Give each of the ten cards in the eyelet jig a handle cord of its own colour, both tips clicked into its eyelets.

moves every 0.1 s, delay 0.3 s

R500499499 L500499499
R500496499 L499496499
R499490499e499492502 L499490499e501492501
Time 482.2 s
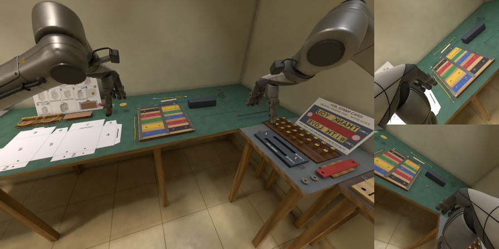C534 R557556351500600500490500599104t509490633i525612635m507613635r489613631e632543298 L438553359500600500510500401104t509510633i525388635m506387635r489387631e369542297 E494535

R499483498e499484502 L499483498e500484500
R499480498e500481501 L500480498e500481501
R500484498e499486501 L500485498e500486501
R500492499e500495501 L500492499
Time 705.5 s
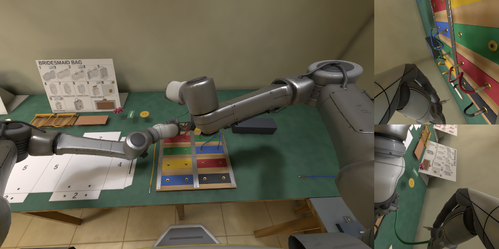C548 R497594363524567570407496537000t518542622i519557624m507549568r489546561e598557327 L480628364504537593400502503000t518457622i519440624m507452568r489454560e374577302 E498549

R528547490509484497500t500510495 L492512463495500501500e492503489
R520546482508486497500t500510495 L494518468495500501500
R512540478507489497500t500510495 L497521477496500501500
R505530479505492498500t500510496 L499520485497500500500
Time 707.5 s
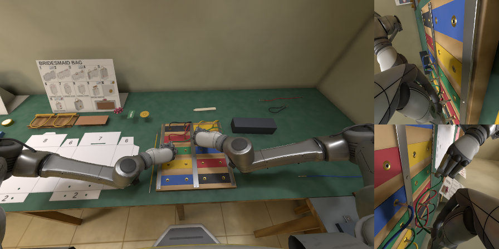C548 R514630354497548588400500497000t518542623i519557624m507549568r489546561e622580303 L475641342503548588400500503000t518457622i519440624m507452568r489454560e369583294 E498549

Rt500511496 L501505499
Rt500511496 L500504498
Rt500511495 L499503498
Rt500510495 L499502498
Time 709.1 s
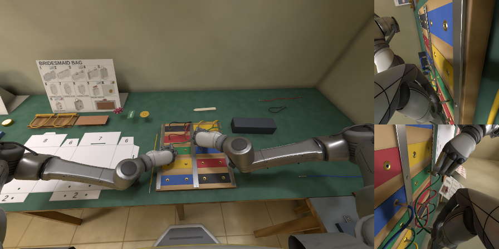C548 R514631354497548588400500497000t518542622i519557624m507549568r489546561e622580303 L475644341503548588400501503000t519456622i519440623m507452568r489454561e369586292 E498549

Rt500511495 L500502497t504471483r500500499
Rt500511495 L500504497t504471483e502500502
Rt500511495 L500507497t504472483
Rt500511495 L500508497t504472483
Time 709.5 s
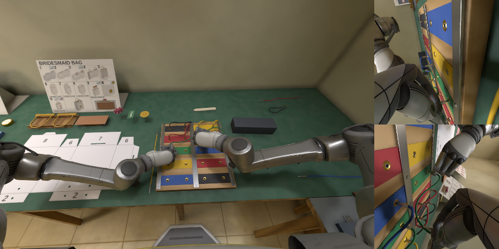C548 R514630354497548588400500497000t518542622i519557624m507549568r489546561e622580303 L475644341503548588400501503000t519455622i519441623m507451568r489454561e369586292 E498549

Rt500511495 L500508497t504472483m500500499
Rt500511495 L499509498t504472483
Rt500511495 L499509498t504471483
Rt500511495 Lt503472483
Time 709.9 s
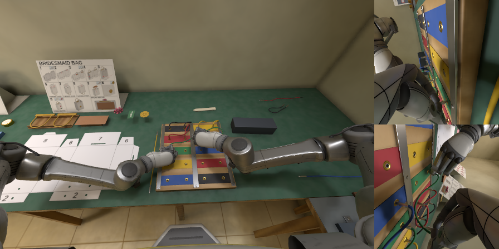C548 R514631354497548588400500497000t518542622i519557624m507549568r489546561e622580303 L475646341503547588400501503000t519455622i519441623m507451568r489454560e370587292 E498549

Rt500511495 L500506498t503472483
Rt500511495 Lt504471483
Rt500511495 Lt504471483
Rt500511495 Lt504471483
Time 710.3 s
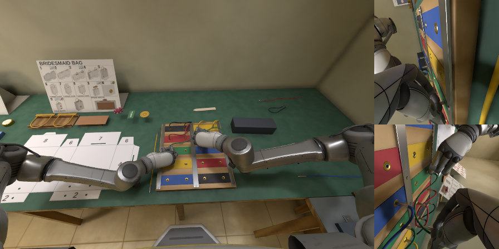C548 R514631354497548588400500497000t518542622i519557624m507549568r489546561e622581303 L475647341503547588400501503000t519456622i519441623m507451567r489454560e370587292 E498549

Rt500511495 Lt504471483
Rt500511495 Lt503476487i505522485
Rt500511495 L499505498t501491496i502509495
Rt500511495 L499503498t500501500i500499500
Rt500511495 L500501498
R499499499t500511495 L500498498t500501500
R492500494t500511495 L499494492t500502500i500499500
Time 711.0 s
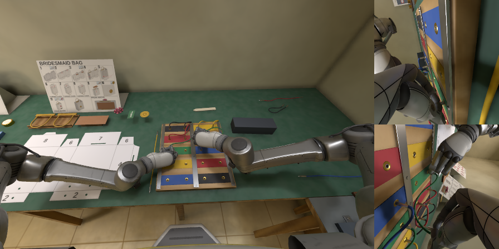C548 R514631354497548588400500497000t518542622i519557624m507549568r489546561e622581303 L475647340503548588400501503000t519456622i519440623m507451567r489454560e370587292 E498549

R484502488t500511495 L496490486t499503500i499497500
R475505482t500511495 L486486488t499507500i499493500m500501503r500501503
R469507479t500511495e472522513 L475483495t499510500i499491500m500501506r500501506e480476489
R469512480t500511495e470525511 L469482501t498512500i499489500m500501506r500501506
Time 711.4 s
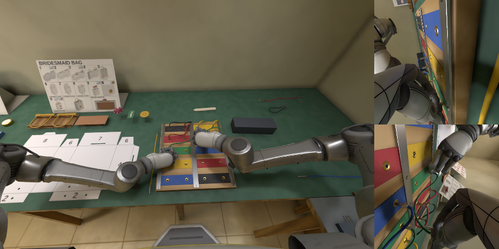C548 R512631353497548587400500497000t518542622i519557624m507549568r489546561e621581303 L475646339503548588400500503000t518457622i519439623m507451567r489454560e369587291 E498549

R474517484t500511495e473525506 L468482504499500500500t498511500i499490500m500500507r500501506
R482519488t500511495e480522501 L473485504i499494500m500500506r500501505
R489517492t500511495 L479488503500500501500m500500505r500501504
R495511496500500500500t500511495 L489493501m500500503
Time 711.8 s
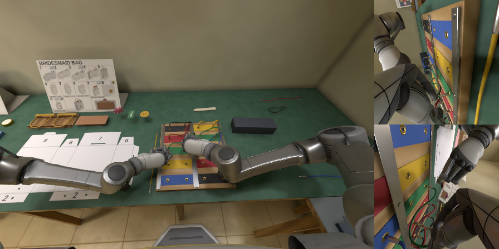C548 R501634346497548588400500497000t518542622i519557624m507549568r489546561e612590308 L467640336503548588400501503010t517467622i518430623m507452573r489455565e362579287 E498549

Rt500511495 L496497500
Rt500511495 Lr500500501
Rt500511495
Rt500511495
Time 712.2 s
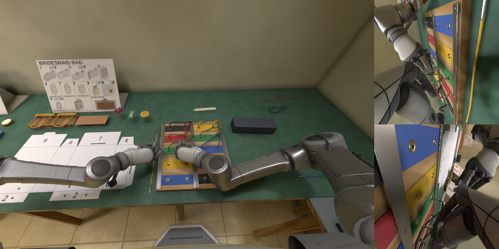C548 R496641343498548588400500497000t518542622i519557624m507549568r489546561e606597308 L457635338503549587400500503020t516474622i517424623m507453579r489456570e356570281 E498549

R500500496t500511495
R500501494t500511495
R500503495t500511495
R501504498t500511495
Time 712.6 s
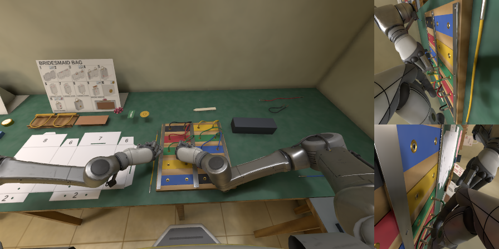C548 R495641343498548588400500497000t518542622i519557624m507549568r489546561e606597307 L457635338503549587400500503020t516474622i517424623m507453580r489456571e356570280 E498549

R501505499t500511495
R501504500t500511495
R501503499t500511495
R501502498t500511495
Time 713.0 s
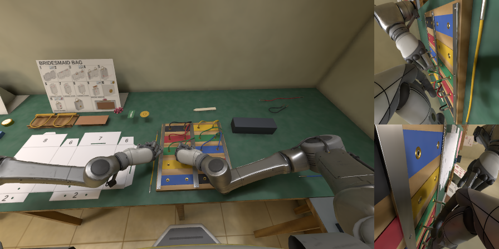C548 R495643341498548588400500497000t518542622i519557624m507549568r489546561e605599307 L457635338503549587400500503020t516474622i517424623m507453580r489456571e356570281 E498549

R501502497t500511495
R501502497t500511495
Rt500511495
Rt500511496
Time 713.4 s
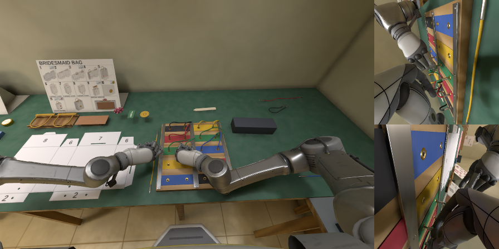C548 R495644341498548588400500497000t518542622i519557624m507549568r489546561e606600306 L457635338503549587400500503020t516474622i517424623m507453580r489456571e356570281 E498549

Rt500510496
Rt500510495
Rt500510495
Rt500510495
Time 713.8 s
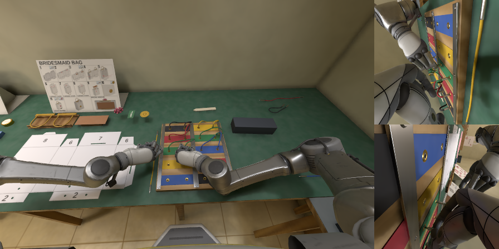C548 R495644341498548588400500497000t518542623i519557624m507549568r489546561e606600306 L457635338503549587400500503020t516474622i517424623m507453580r489456571e356570281 E498549

Rt500514494i503488493m500500501
Rt502523488i505480486m500499502r500500501
Rt503529484i504474480m500499501
R502501500t503529484
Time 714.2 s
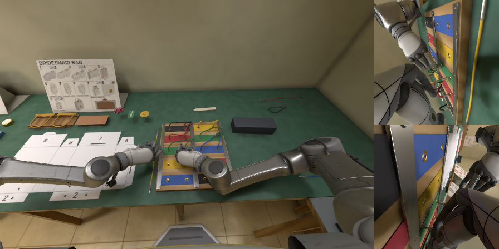C548 R495644341498548588400500497000t518542622i520557624m507549568r489546561e606600306 L457635338503549587400500503020t516474622i517424623m507453580r489456571e356570281 E498549

Rt503529484i505472478r500500499
Rt503528484i507470476m500501499
R501501500t503525486i506472478
R500503500t503526486i506474479
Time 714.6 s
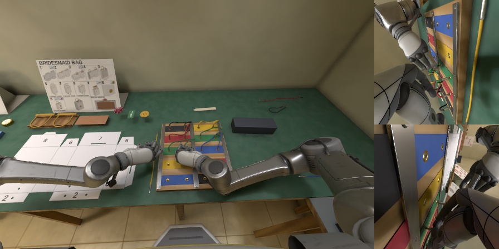C548 R496645341498548588400500497000t519547620i520557624m507548569r489546561e606600305 L457635338503549587400500503020t516474622i517424623m507453580r489456571e356570281 E498549

R500504499t503526486
R501503499t503526486
R501501499t503525486
Rt503525486
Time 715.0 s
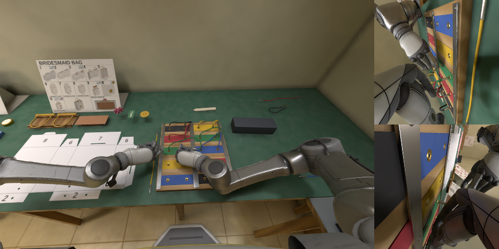C548 R496646341498548588400500497000t519547620i520556623m507549568r489546560e606601305 L457635338503549587400500503020t516474622i517424623m507453580r489456571e356570281 E498549

Rt505523487i506475481m500500499r500501499
Rt504519490i505479484m500500498r500501498
R501498499t503513493i504485488m500500499r500499500
R501497499t500499498i501499496m500499505r500497506
R501496499t498487501i499512500m500498511r500498507
R501495498t497484503i499514502m500499512r500496508
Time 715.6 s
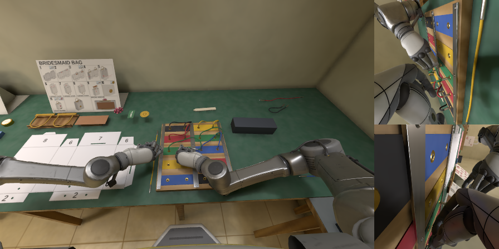C548 R496647341498548588400500497000t519547620i520556623m507549567r489547559e606601305 L457635338503549587400500503020t516474622i517424623m507453580r489456571e356570281 E498549

R501489491t498487503r500499506
R501482482t499495501i499504501m499500504r500500505
R501471483498502501500r500501503
R502463491496504503500t500501500i500499499e499488510
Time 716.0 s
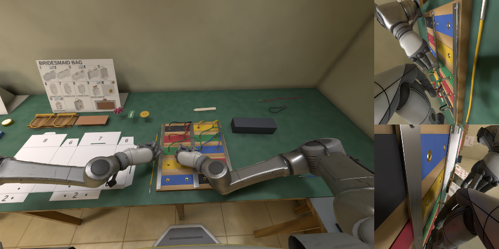C548 R496645341498548588400500497003t518537621i519566623m507547576r489544566e606601305 L457635338503549587400500503020t516474622i517424623m507453580r489456571e356570281 E498549

R503470499493508505500
R504486503491511506500t500501500i500499500
R505496503489513507500t500501500
R505498502488513508500t500501500
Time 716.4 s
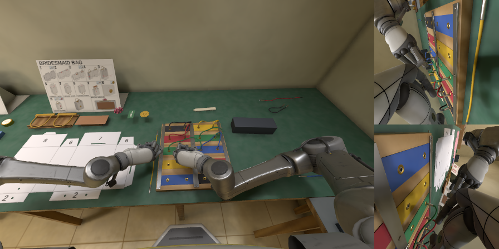C548 R496632335499552586400497501010t517532622i518570624m506547580r489543571e606597307 L457635338503549587400500503020t516474622i517424623m507453580r489456571e355570281 E498549

R505497502488513508500
R505497503489513508500t500501500
R505498504489514508500
R505498504489514508500e496504499
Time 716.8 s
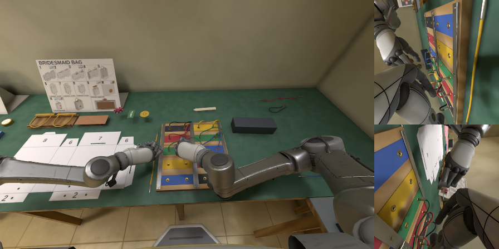C548 R498631336507564577402490518009t517533622i518569624m506547580r489543571e605600306 L457635338503549587400500503020t516474622i517424623m507453580r489456571e356570281 E498549

R506498503488513508500
R506497503488513508500
R506498503489513508500
R506498504489513507500
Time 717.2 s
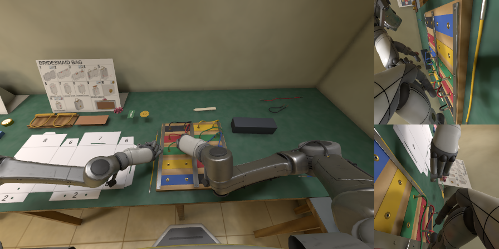C548 R501631338513577562409483539008t517534622i518569624m506547580r489543571e604603305 L457635338503549587400500503020t516474622i517424623m507453580r489456571e356570281 E498549

R506498504489513507500
R506498503488513508500
R506498503488513508500
R506498504489513508500
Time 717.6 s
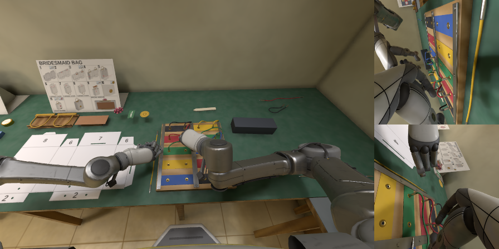C548 R503631339513588546420482558008t517534622i518569624m506547580r489543571e603605304 L457635338503549587400500503020t516474622i517424623m507453580r489456571e356570281 E498549

R507498504489513508500
R507499504489513508500e501501498
R508503504489513507500
R509508504490512507500
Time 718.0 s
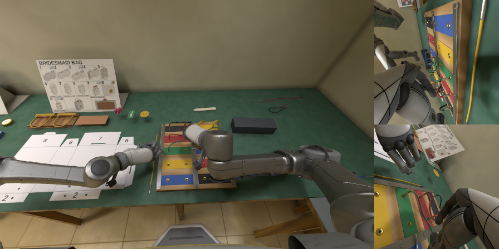C548 R505631340509596527435485574008t517534622i518569624m506547580r489543571e603607302 L457635338503549587400500503020t516474622i517424623m507453580r489456571e356570281 E498549

R510514504491510506500
R510517504493507504500
R507512502496504502500
hold
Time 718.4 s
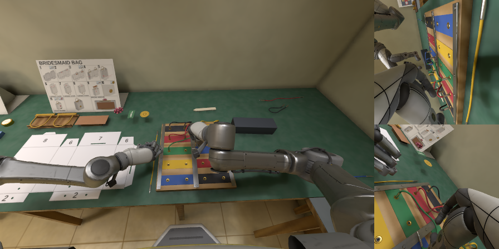C548 R508634341501600508453493588008t517534622i518569624m506547580r489543571e604609298 L457635338503549587400500503020t516474622i517424623m507453580r489456571e356570280 E498549

R501500500
R501499499501500500500
R501499499
hold
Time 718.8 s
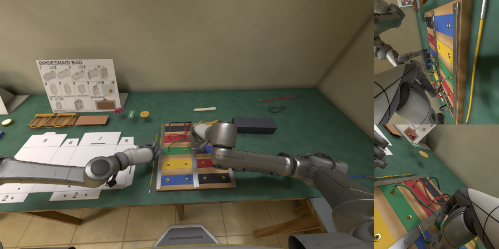C548 R510638342499600503458497591008t517534622i518569624m506547580r489543571e605610296 L457635338503549587400500503020t516474622i517424623m507453580r489456571e355570280 E498549

R500500499
R499505499500502500500
R499511498500504500500
R499516498500504500500
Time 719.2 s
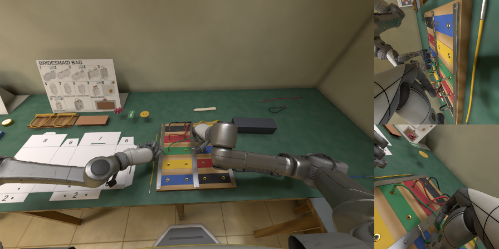C548 R510638342499600503458496591008t517534622i518569624m506547580r489543571e605610296 L457635338503549587400500503020t516474622i517424623m507453580r489456571e356570281 E498549

R499517498500504500500
R500516498
R500514499500502500500
R500510499
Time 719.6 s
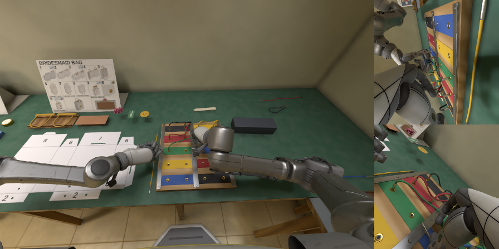C548 R510643342499600503462497592008t517534622i518569624m506547580r489543571e604613294 L457635338503549587400500503020t516474622i517424623m507453580r489456571e356570281 E498549

R500507499
R501504499
Ri500499500
hold
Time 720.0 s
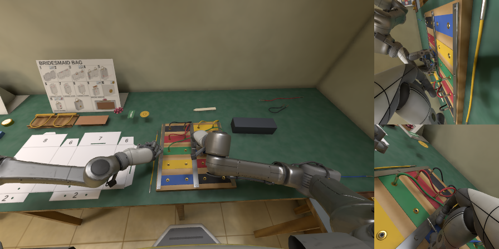C548 R509648342499600503464497593008t517534622i518569624m506547580r489543571e603616291 L457635338503549587400500503020t516474622i517424623m507453580r489456571e356570281 E498549

Ri500498501
Ri499500501
R501503498t501504500i500497501
R502504497i500496501
Rt501504501
Rt500504501i500496501
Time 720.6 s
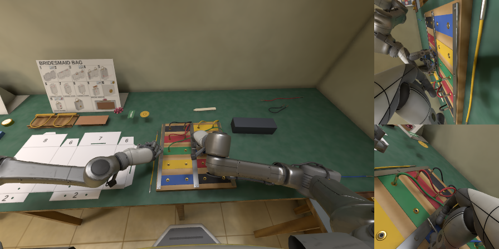C548 R509649342499600504464496593007t517534622i518568623m506547580r489543571e603617291 L457635338503549587400500503020t516474622i517424623m507453580r489456571e356570281 E498549

Rt501505500i500496501
Rt501506500
Rt501506500i500496501
Rt501505500
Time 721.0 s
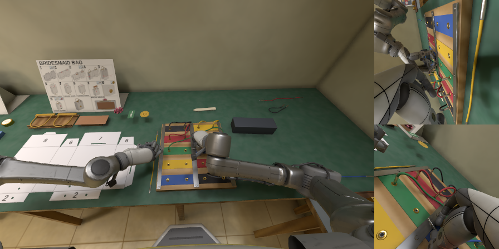C548 R510649342498600504464496593000t518540623i519565623m506547580r489543571e603617291 L457635338503549587400500503020t516474622i517424623m507453580r489456571e356570281 E498549

Rt500501500i500501501
Rt501505498i501497499m500500499r500500499
Rt501507497i501495499m500500497r500500497
R501504498t501506497
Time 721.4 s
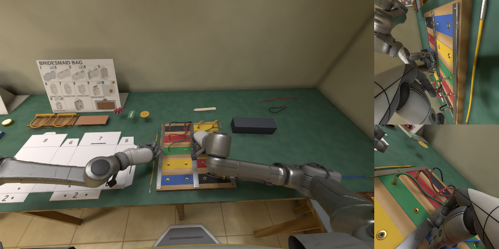C548 R510649342498600504464496593000t519544623i519563623m506547580r489543571e603617291 L457635338503549587400500503020t516474622i517424623m507453580r489456571e356570281 E498549

Rm500500497r500500497
Rm500500497r500501497
Rt501507497i500495499m500500497
Rt501508497m500500497r500501497
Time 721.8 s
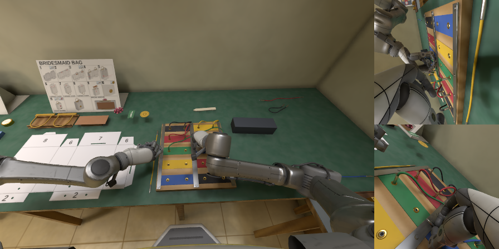C548 R510649342498600504464496593000t519545623i520562622m506547577r489543569e603617291 L457635338503549587400500503020t516474622i517424623m507453580r489456571e356570281 E498549

R501503498t501508497i501494499m500500497r500501497
R501497498t501509496i501493498m500500497
R501489498t501510496m500501497r500501498e501493508
R500477499t501510495i501492496r500501498
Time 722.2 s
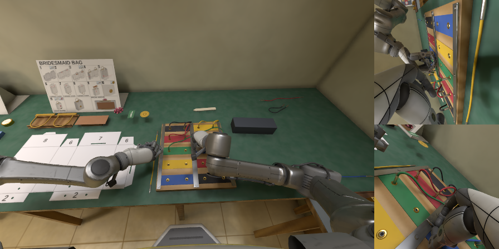C548 R510649342499600504464496593000t519545623i519562622m507547573r489545565e603617291 L457635338503549587400500503020t516474622i517424623m507453580r489456571e356570281 E498549

R500468499501499499500
R497466498504496496500t501510496m500501498r500501498
R495470498507493492500
R492481498509491490500
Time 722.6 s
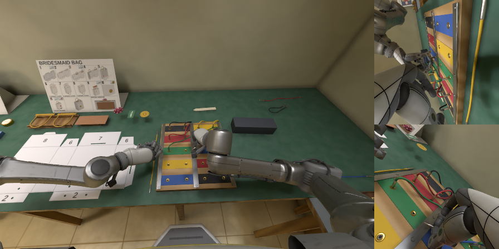C548 R510643342499600503464497593000t519546622i519562623m507548570r489546562e603615293 L457635338503549587400500503020t516474622i517424623m507453580r489456571e356570280 E498549

R492492498510490489500
R493498498510490488500t501509496i502491496
R493500498510490488500
R492501498510489489500
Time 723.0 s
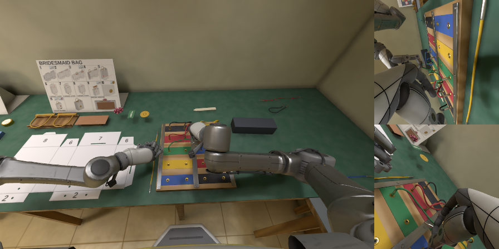C548 R508633342509599514454491588000t519547623i519562623m507549568r489547561e600610301 L457635338503549587400500503020t516474622i517424623m507453580r489456571e356570281 E498549

R493501498511489489500e493491512
R494501497511490489500
R494500497510490489500
R493501497510490489500
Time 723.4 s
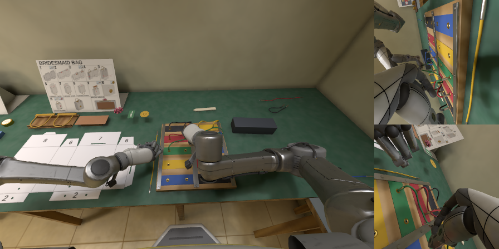C548 R505633342522592531439488579000t519547623i520562623m507549568r489547561e596608306 L457635338503549587400500503020t516474622i517424623m507453580r489456571e356570281 E498549

R493501498510490489500
R494501498510490489500
R495501498510490489500
R494501498511489488500
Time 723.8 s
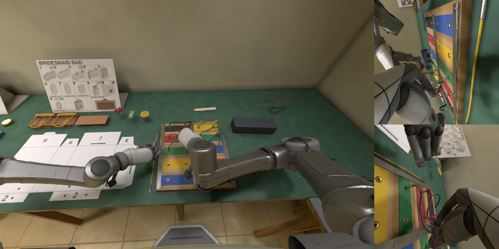C548 R502633342531582549427488567000t519547623i520562623m507549568r489547561e592605310 L457635338503549587400500503020t516474622i517424623m507453580r489456571e356570281 E498549

R494501498511489488500e492490511
R494501497510490489500e492490510 L501499499500496500500
R495502498510490489500e493491509 L502499499500492500500
R496509498509491490500e494495505 L503499499500489500500
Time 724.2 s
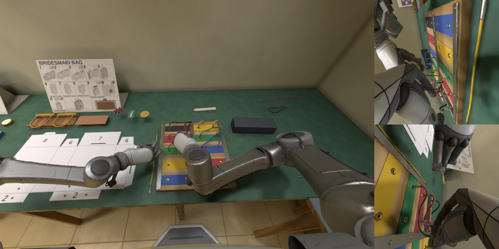C548 R499633342535565568414493551000t519547623i520562623m507549568r489547561e588601315 L457635338503549587400500503020t516474622i517424623m507453580r489456571e356570281 E498549

R497517498507493492500e496501501 L503499499501487500500
R498520499504496496500e498504498 L502499499501487500500
R500520499e499506496 L501500498501489500500
R501513499
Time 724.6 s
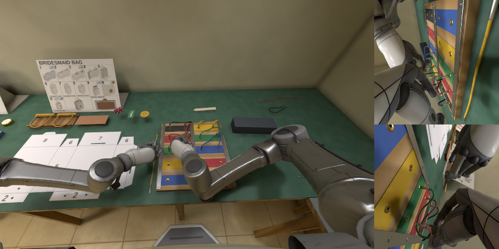C548 R497635342534551579409499541000t519547623i520562623m507549568r489547561e586599317 L457635338492549587400500491020t516474622i517424623m507453580r489456571e358573283 E498549

L501500499500498501500
R500500499
hold
hold
